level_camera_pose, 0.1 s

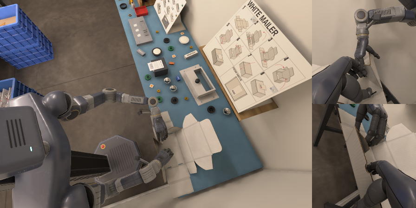R 20 1007 31, 14 98 -13, 56 3 83, 96, tips 15 -12 123, 21 104 124, 4 108 125, -13 107 122, -28 104 102. L 1 978 165, 14 83 -54, -21 55 81, 35, tips 15 -21 124, 21 -71 125, 4 -72 125, -12 -73 121, -28 -75 109. Base. Camera 1824, -2 93 38, 100 2 0
R505752258514598487556503583096t500500500i500500500m500500500r500500500l500500500 L500744291514583446479555581035t500500500i500500500m500500500r500500500l500500500 B500500500

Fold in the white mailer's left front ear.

R505754257510598483556508582096t500501500i500490503m500502501 L499742291514583446481555581037i499497500m500499500
